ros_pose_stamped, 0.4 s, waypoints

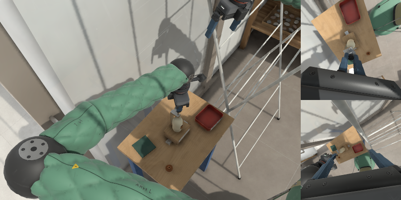R 663 -180 457, 14 22 -97, -14 -96 -24, 110. L 627 50 243, 0 0 -100, -86 51 0, 16. Camera 266 428 1100, 45 -31 -84, -64 -77 -6
right_pose: {position: {x: 0.6625, y: -0.1797, z: 0.4571}, orientation: {x: -0.988, y: 0.078, z: -0.061, w: 0.115}}
right_gripper: {position: 0.1100}
left_pose: {position: {x: 0.6265, y: 0.0500, z: 0.2429}, orientation: {x: -0.493, y: 0.870, z: 0.001, w: 0.001}}
left_gripper: {position: 0.0165}

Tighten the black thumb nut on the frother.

right_pose: {position: {x: 0.6625, y: -0.1797, z: 0.4573}, orientation: {x: -0.988, y: 0.078, z: -0.061, w: 0.115}}
left_pose: {position: {x: 0.6264, y: 0.0494, z: 0.2425}, orientation: {x: -0.055, y: 0.998, z: 0.001, w: 0.001}}
left_gripper: {position: 0.0000}
